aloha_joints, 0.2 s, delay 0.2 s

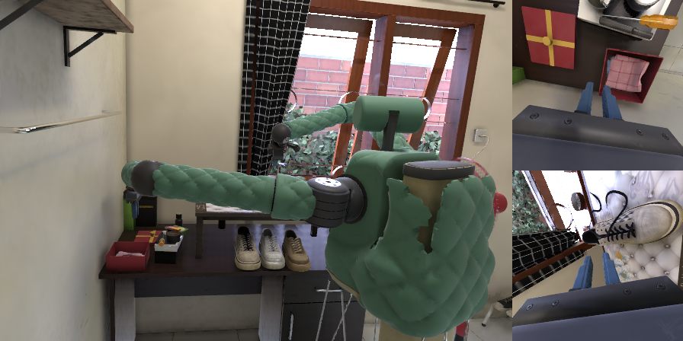R joints 125 25 -108 120 77 -95 30, 698 -22 1182, 62 -34 -71, -62 34 -71, 20. L joints 97 54 -107 69 100 -75 74, 934 572 922, 9 -6 -99, -87 49 -10, 18. Torso joints 626. Base. Camera -656 1002 1457, 81 -55 -19, -55 -83 6
[1.700, 0.942, -1.867, 1.200, 1.740, -1.313, 1.290, 0.16, 2.182, 0.432, -1.880, 2.094, 1.342, -1.665, 0.517, 0.18, 0.626, 0.000, 0.000, 0.000]

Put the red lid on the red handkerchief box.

[1.702, 0.945, -1.867, 1.206, 1.739, -1.313, 1.293, 0.16, 2.184, 0.432, -1.878, 2.097, 1.343, -1.667, 0.519, 0.18, 0.627, 0.040, 0.008, -0.055]
